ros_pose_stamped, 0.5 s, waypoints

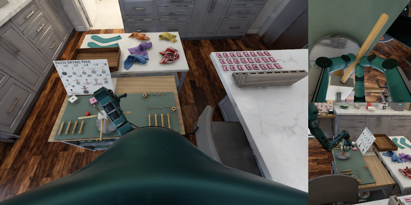R 428 240 158, -26 -3 -97, -96 -6 26, 6, tips 0 -18 152, 7 4 148, -7 4 148. Base. Head -2 60. Camera 97 -2 864, 50 -2 -86, -4 -100 0
pose: {position: {x: 0.4279, y: 0.2397, z: 0.1577}, orientation: {x: 0.725, y: -0.677, z: -0.086, w: 0.100}}
gripper: {position: 0.0063}
thumb: {thumb_x: 0.0000, thumb_y: -0.0178, thumb_z: 0.1518}
index: {index_x: 0.0071, index_y: 0.0041, index_z: 0.1481}
middle: {middle_x: -0.0072, middle_y: 0.0042, middle_z: 0.1480}
base: {forward: 0.0000, left: 0.0000, turn_left: 0.000}
head: {pan: -0.037, tilt: 1.044}

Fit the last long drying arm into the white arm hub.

pose: {position: {x: 0.4283, y: 0.2503, z: 0.1585}, orientation: {x: 0.728, y: -0.673, z: -0.085, w: 0.100}}
gripper: {position: 0.0000}
thumb: {thumb_x: 0.0000, thumb_y: -0.0024, thumb_z: 0.1446}
index: {index_x: -0.0026, index_y: -0.0018, index_z: 0.1417}
middle: {middle_x: 0.0029, middle_y: -0.0014, middle_z: 0.1411}
